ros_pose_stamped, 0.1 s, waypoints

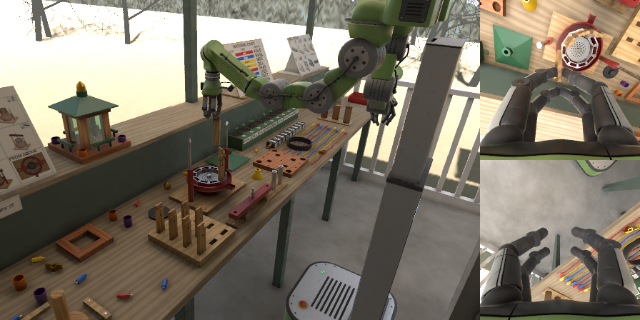R 112 -584 201, 0 0 -100, 72 69 0, 35, tips 18 -26 147, 18 26 147, -18 26 147, -18 -26 147. L 637 189 320, -1 1 -100, -29 96 1, 2, tips 18 8 146, 18 -10 147, -18 -5 145, -18 6 145. Base. Camera -179 1259 785, 48 -76 -44, -83 -55 5
right_pose: {position: {x: 0.1124, y: -0.5845, z: 0.2012}, orientation: {x: -0.391, y: -0.920, z: 0.000, w: 0.000}}
right_gripper: {position: 0.0355}
right_thumb: {thumb_x: 0.0184, thumb_y: -0.0258, thumb_z: 0.1465}
right_index: {index_x: 0.0184, index_y: 0.0257, index_z: 0.1468}
right_middle: {middle_x: -0.0184, middle_y: 0.0257, middle_z: 0.1468}
right_ring: {ring_x: -0.0184, ring_y: -0.0258, ring_z: 0.1467}
left_pose: {position: {x: 0.6370, y: 0.1891, z: 0.3198}, orientation: {x: 0.149, y: -0.989, z: -0.004, w: 0.005}}
left_gripper: {position: 0.0020}
left_thumb: {thumb_x: 0.0184, thumb_y: 0.0083, thumb_z: 0.1465}
left_index: {index_x: 0.0184, index_y: -0.0097, index_z: 0.1466}
left_middle: {middle_x: -0.0184, middle_y: -0.0054, middle_z: 0.1453}
left_ring: {ring_x: -0.0184, ring_y: 0.0059, ring_z: 0.1453}
base: {forward: 0.0000, left: 0.0000, turn_left: 0.000}

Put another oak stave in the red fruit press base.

right_pose: {position: {x: 0.1121, y: -0.5837, z: 0.2017}, orientation: {x: -0.386, y: -0.923, z: -0.001, w: 0.000}}
right_gripper: {position: 0.0365}
right_thumb: {thumb_x: 0.0184, thumb_y: -0.0274, thumb_z: 0.1467}
right_index: {index_x: 0.0184, index_y: 0.0260, index_z: 0.1469}
right_middle: {middle_x: -0.0184, middle_y: 0.0260, middle_z: 0.1469}
right_ring: {ring_x: -0.0184, ring_y: -0.0263, ring_z: 0.1469}
left_pose: {position: {x: 0.6382, y: 0.1873, z: 0.2644}, orientation: {x: 0.122, y: -0.992, z: -0.001, w: 0.001}}
left_gripper: {position: 0.0009}
left_thumb: {thumb_x: 0.0184, thumb_y: -0.0007, thumb_z: 0.1418}
left_index: {index_x: 0.0184, index_y: 0.0039, index_z: 0.1398}
left_middle: {middle_x: -0.0184, middle_y: 0.0043, middle_z: 0.1411}
left_ring: {ring_x: -0.0184, ring_y: -0.0051, ring_z: 0.1401}
base: {forward: 0.0000, left: 0.0003, turn_left: 0.000}
